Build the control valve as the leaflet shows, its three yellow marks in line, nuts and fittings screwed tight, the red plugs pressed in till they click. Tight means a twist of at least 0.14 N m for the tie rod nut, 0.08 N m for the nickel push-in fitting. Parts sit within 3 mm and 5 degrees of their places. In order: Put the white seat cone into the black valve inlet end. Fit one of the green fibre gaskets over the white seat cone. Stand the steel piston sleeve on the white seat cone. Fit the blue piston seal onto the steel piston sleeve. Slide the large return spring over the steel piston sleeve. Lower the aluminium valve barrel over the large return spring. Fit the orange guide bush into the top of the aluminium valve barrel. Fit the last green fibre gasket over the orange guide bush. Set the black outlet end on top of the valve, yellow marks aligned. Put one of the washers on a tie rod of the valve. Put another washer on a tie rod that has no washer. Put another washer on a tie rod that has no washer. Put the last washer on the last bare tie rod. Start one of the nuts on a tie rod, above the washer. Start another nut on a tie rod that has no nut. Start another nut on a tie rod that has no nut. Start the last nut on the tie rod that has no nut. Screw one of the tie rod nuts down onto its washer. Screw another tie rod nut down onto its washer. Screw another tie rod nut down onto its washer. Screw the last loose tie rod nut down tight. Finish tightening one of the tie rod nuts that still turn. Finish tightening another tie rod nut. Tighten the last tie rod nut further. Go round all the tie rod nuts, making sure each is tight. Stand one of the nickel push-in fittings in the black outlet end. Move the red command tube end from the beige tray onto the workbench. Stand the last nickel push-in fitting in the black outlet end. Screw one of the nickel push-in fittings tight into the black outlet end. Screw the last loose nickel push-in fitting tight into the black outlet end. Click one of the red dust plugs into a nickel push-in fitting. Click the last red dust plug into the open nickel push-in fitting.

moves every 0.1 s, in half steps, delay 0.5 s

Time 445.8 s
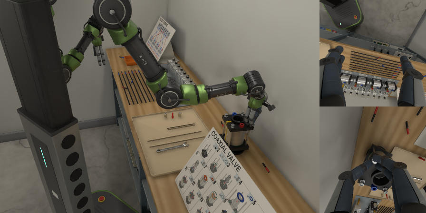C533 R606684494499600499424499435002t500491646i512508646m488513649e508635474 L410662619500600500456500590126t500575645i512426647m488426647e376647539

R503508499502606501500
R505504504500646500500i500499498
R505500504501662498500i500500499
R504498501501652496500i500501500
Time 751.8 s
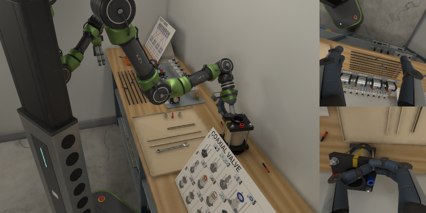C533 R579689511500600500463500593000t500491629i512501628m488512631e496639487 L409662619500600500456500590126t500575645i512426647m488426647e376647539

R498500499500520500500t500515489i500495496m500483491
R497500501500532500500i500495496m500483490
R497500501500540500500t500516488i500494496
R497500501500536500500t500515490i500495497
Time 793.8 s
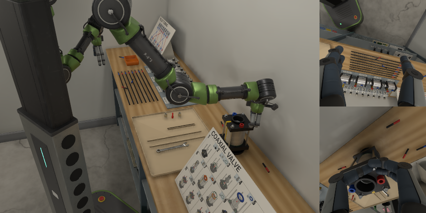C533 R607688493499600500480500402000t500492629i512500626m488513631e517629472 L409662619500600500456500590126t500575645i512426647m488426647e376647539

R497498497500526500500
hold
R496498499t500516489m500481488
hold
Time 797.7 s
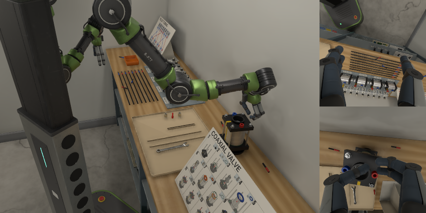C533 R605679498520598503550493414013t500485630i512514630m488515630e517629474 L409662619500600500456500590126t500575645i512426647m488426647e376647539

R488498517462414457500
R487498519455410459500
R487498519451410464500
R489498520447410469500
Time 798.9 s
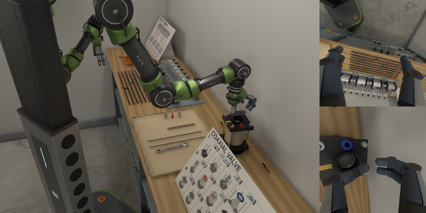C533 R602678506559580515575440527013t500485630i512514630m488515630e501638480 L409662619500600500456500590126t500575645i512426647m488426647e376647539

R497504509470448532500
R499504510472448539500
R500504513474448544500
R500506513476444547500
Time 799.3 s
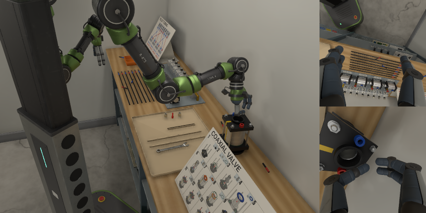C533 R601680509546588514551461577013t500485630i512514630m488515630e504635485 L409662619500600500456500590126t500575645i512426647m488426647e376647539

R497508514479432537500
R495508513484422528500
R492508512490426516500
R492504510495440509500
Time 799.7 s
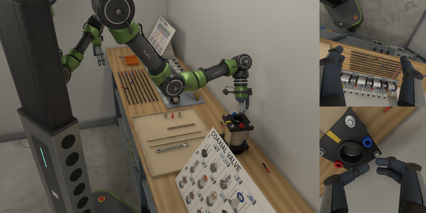C533 R601681511528596508531483593013t500485630i512514630m488515630e511631489 L409662619500600500456500590126t500575645i512426647m488426647e376647539

R494502504497462503500
R497500503
hold
hold
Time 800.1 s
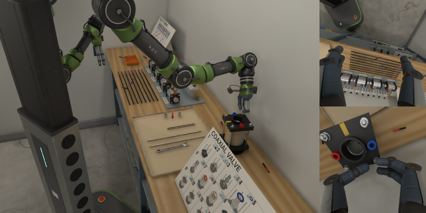C533 R601683513505600502500498600013t500485630i512514630m488515630e519624494 L410662619500600500456500590126t500575645i512426647m488426647e376647539

hold
hold
hold
hold
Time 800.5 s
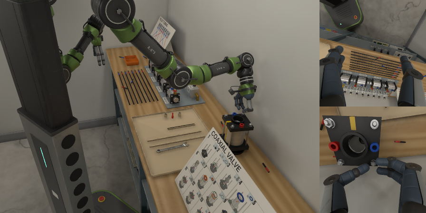C533 R600683514500600500475500597013t500485630i512514630m488515630e517625495 L409662619500600500456500590126t500575645i512426647m488426647e376647539

hold
hold
hold
hold
hold
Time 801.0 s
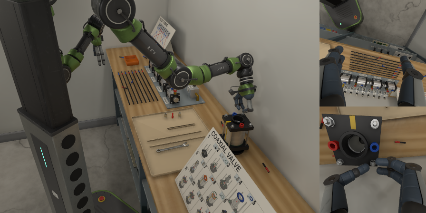C533 R600684514500600500473500596013t500485630i512514630m488515630e516625495 L409662619500600500456500590126t500575645i512426647m488426647e376647539

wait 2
R499504497
R501510498500502500500
R501520498
R501524498
R499522497502502501500
R499516497
hold
R496502499500500500500
hold
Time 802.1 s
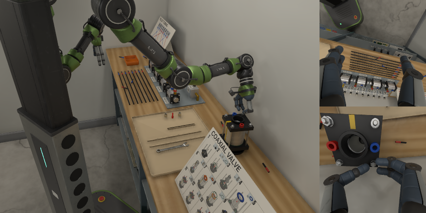C533 R600685514500600500474500596013t500485630i512514630m488515630e517625495 L409662619500600500456500590126t500575645i512426647m488426647e376647539

hold
hold
R498498499t500504500i500496500m500496500
Rt500505500m500495500
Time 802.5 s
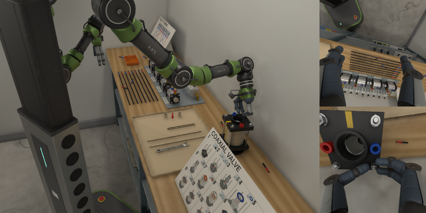C533 R601689514500600501474499597013t500485630i512514630m488515630e518624495 L409662619500600500456500590126t500575645i512426647m488426647e376647539

Rt500505500i500495500m500495500
Rt500505500i500495501m500500499
Rt500505500i500495500m500501499
Rt500505500i500495500
Rt500503497i500498498m500495498
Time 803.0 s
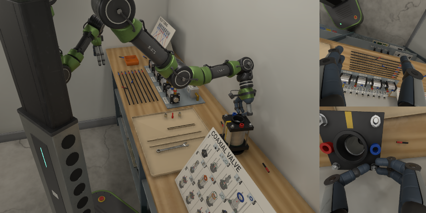C533 R600689514500600500474500597012t500485630i512514630m488514630e517624495 L409662619500600500456500590126t500575645i512426647m488426647e376647539

Rt500507493i500495496m500490496
Rt500512490i500492494m500486493
Rt500509493i500495497m500488495
R498498499500502500500t500506496i500500499m500491497
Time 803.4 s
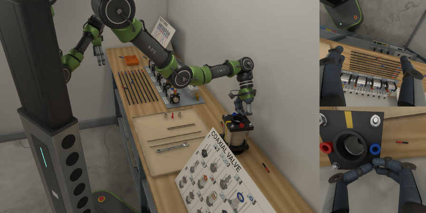C533 R600689514500600500474500597001t500492630i512507631m488514631e518624495 L409662619500600500456500590126t500575645i512426647m488426647e376647539

R496498501500514500500i500501500m500491496
R496498501500530500500
R497498501500540500500t500507496i500499500m500490496
R497498503500544500500
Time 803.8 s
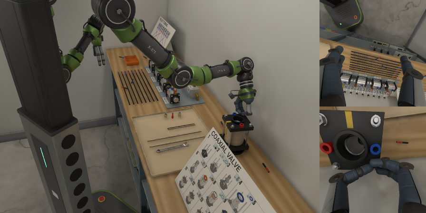C533 R600689514500600500474500597000t500493628i512502627m488514631e518624495 L409662619500600500456500590126t500575645i512426647m488426647e376647539

R497498501498534499500
Rm500490495
Rt500509494i500497499m500489494
Rt500510493i500496498m500487493
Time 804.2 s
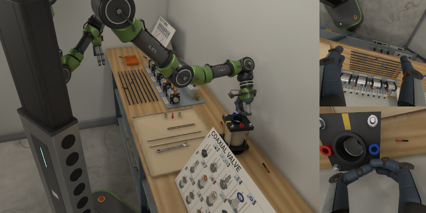C533 R600689514500600501483499598000t500493628i512503628m488514631e519623495 L409662619500600500456500590126t500575645i512426647m488426647e376647539

Rt500512491i500495497m500486492
Rt500514490i500495496m500484491
R496498501500502500500t500516488i500493495m500482489
R497498501500508500500
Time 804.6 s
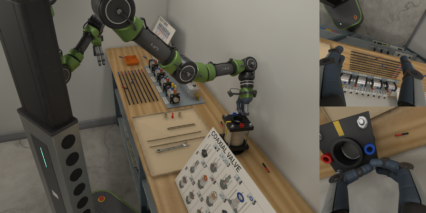C533 R600689514500600500499500600000t500493629i512503628m488514632e522620496 L409662619500600500456500590126t500575645i512426647m488426647e376647539

R497498501500514500500
R497498501500514500500m500481489
hold
R496498501500506500500
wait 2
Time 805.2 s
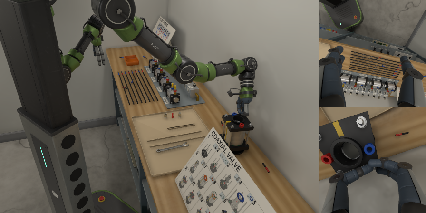C533 R600689514500600500501500600000t500493629i512500627m488514632e522620497 L409662619500600500456500590126t500575645i512426647m488426647e376647539

hold
Rt500509495i500497498m500490495
Rt500499500i500499500m500499500
Rt500498500i500502500m500501500
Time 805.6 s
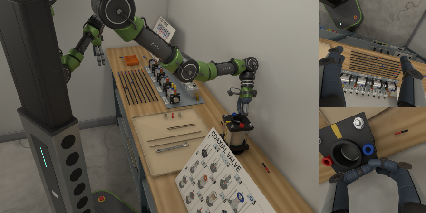C533 R600689514500600500506500600000t500493629i512500627m488514632e524618497 L409662619500600500456500590126t500575645i512426647m488426647e376647539

Rt500497500i500503500m500503500
R498498499t500496500i500504500m500505500
Rt500494500i500510501m500505500
Ri500510502m500501499
Ri500509502m500497499
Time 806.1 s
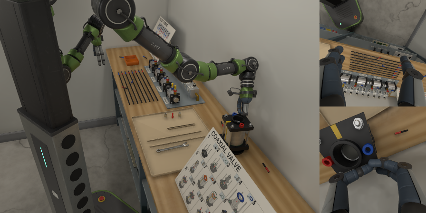C533 R600689514500600500507500600000t500492629i512500628m488514632e524618497 L409662619500600500456500590126t500575645i512426647m488426647e376647539

Ri500505502
hold
R496494499t500499501i500502501
R496490499
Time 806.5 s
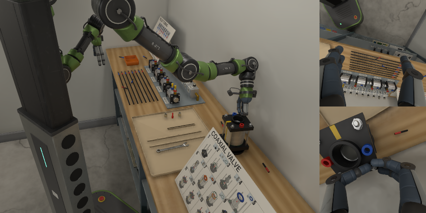C533 R600689515500600500507500600009t500487629i512507628m488518632e524618497 L409662619500600500456500590126t500575645i512426647m488426647e376647539

R495482496500496500500
R491470490500486500500
R482468477502468501500
R470472458500444500500
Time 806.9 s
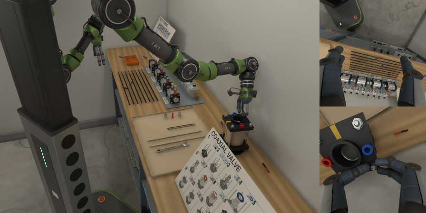C533 R600689514500600500507500600012t500485629i512513630m488515631e524618497 L409662619500600500456500590126t500575645i512426647m488426647e376647539

R459480441500424500500
R452490431500410500500
R449494426500402500500
R448498423499398497500
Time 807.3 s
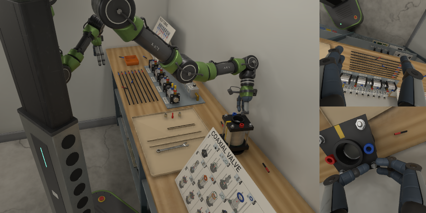C533 R600687514500600500505500600013t500484630i512514630m488515631e523619497 L409662619500600500456500590126t500575645i512426647m488426647e376647539

R448500425499398497500
R449500426499400497500
R455500434498410499500
R464500445499428497500
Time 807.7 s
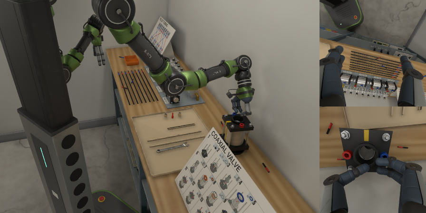C533 R595683506499600501465499594013t500484630i512514630m488515631e511631490 L409662619500600500456500590126t500575645i512426647m488426647e376647539

R475500462499450497500
hold
hold
R495498496500496500500
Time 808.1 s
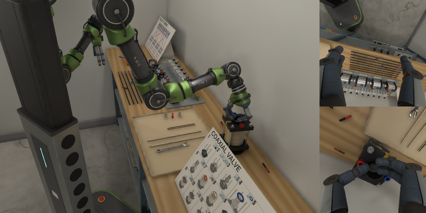C533 R587684494499600501422499563013t500484630i512514630m488515631e494641480 L409662619500600500456500590126t500575645i512426647m488426647e376647539

hold
hold
hold
hold
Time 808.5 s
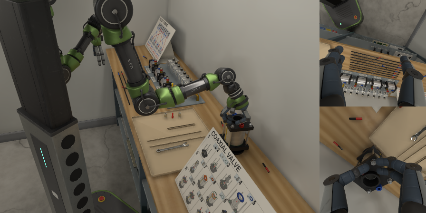C533 R583684489500600500408500540013t500484630i512514630m488515631e485644475 L409662619500600500456500590126t500575645i512426647m488426647e376647539

hold
hold
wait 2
R500500500500490500500
R501504498500480500500
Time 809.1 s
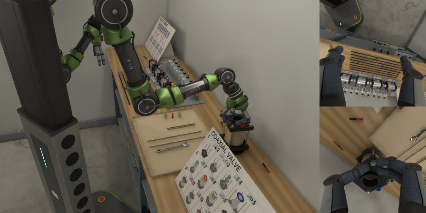C533 R583684488500600500408500539013t500484630i512514630m488515631e484644475 L409662619500600500456500590126t500575645i512426647m488426647e376647539

R501516498500476500500
R501526498500480500500
R500528500
R498522499
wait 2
R498500499
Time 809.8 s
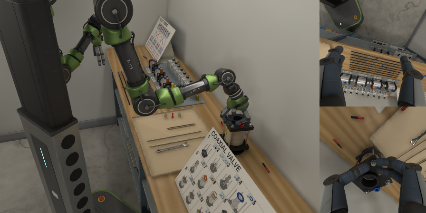C533 R584684488500600500405500532013t500484630i512514630m488515631e484644475 L409662619500600500456500590126t500575645i512426647m488426647e376647539

hold
hold
Rt500505500i500495501m500495500
hold
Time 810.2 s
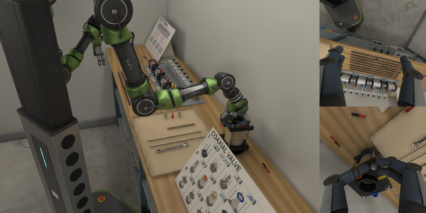C533 R584688488500600500404500527013t500484630i512514630m488515631e483644474 L409662619500600500456500590126t500575645i512426647m488426647e376647539

Rt500505500i500495500m500495500
Rt500505499i500494499m500500499
Rt500505500i500494500m500500499
Rt500501500i500499500m500498499
R498500499500506500500t500504497i500498498m500494498
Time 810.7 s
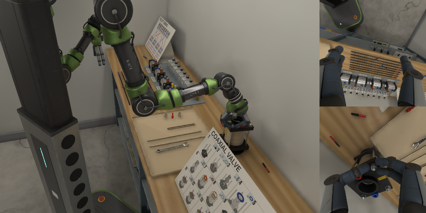C533 R584689488500600500404500527010t500486630i512513631m488513631e483644474 L409662619500600500456500590126t500575645i512426647m488426647e376647539

R498498499500520500500t500510491i500494494m500488494
R496498499500534500500t500515487i500489492m500483491
R496498501500544500500t500514488i500492494m500485491
R496498501500540500500t500511492i500497499m500486493
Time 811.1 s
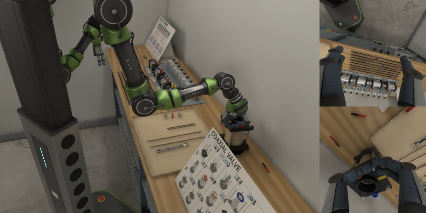C533 R584689489500600500404500527001t500492629i512507631m488513631e483644474 L409662619500600500456500590126t500575645i512426647m488426647e376647539

R496500501500528500500t500510493
Rt500511492i500497499m500485492
Rt500513490i500496497m500483491
Rt500515489i500494497m500482490
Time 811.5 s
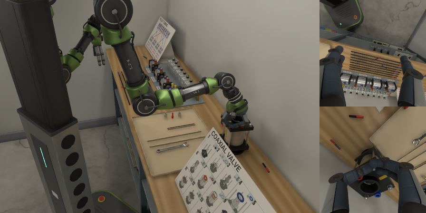C533 R584689488500600500407500537000t500493628i512501626m488513631e484644475 L409662619500600500456500590126t500575645i512426647m488426647e376647539

Rt500515488i500494496m500481489
Rt500516488
Rt500508494i500497498m500490495
Rt500500501i500501500m500499500
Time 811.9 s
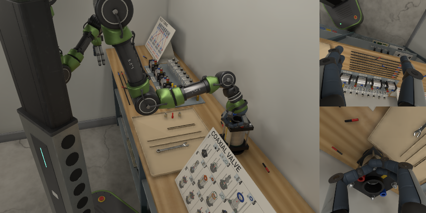C533 R583689489500600500413500550000t500493628i512501627m488514632e485644475 L409662619500600500456500590126t500575645i512426647m488426647e376647539

Rt500498500i500502500m500501500
Rt500497500i500503500m500503500
Rt500496500i500504500m500505500
Rt500495500i500509501
Rt500495500i500510502m500500499
Rt500496501i500509503m500497499
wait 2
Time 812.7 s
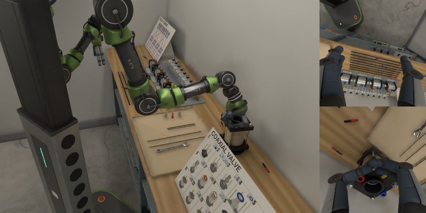C533 R583689489499600500414499551000t500491628i512502627m488514632e485644476 L409662619500600500456500590126t500575645i512426647m488426647e376647539

R498494499
R498492499i500501501
R497484503500498500500
R497476509500494500500
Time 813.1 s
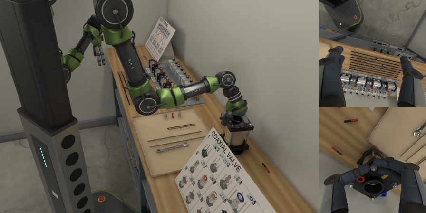C533 R583689489499600500414499551012t500485629i512511629m488517631e485644476 L409662619500600500456500590126t500575645i512426647m488426647e376647539

R495470528501482498500
R493470552501466498500
R489478576500450500500
R487488593500438500500
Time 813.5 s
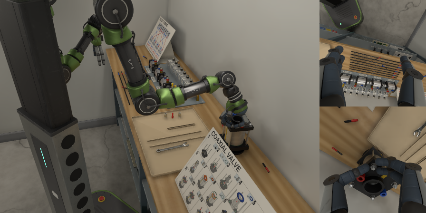C533 R583688489499600500414499551013t500485630i512514630m488515631e485644476 L409662619500600500456500590126t500575645i512426647m488426647e376647539

R489496594500438500500
R490500579502448501500
R492500554502464501500
hold
